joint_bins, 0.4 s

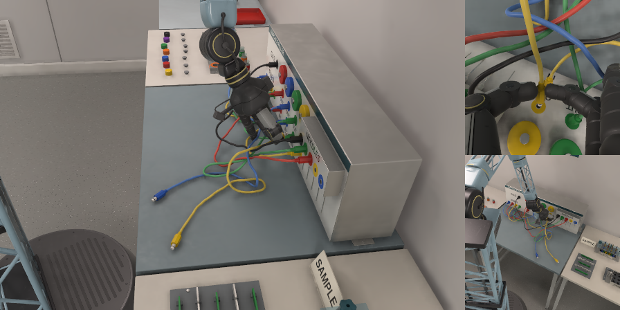R joints 9 72 -23 112 -2 -30 -86, 604 -382 954, 35 -43 -83, 29 89 -34, 8, tips 0 -19 158, 30 101 174, 0 13 161, -30 94 176. Torso joints 859. Camera 34 -1026 1566, 44 65 -62, 84 -54 3

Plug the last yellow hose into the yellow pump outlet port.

128 129 129 126 129 129 127 0 128 124 132 128 126 129 128 133 135 128 123 130 129
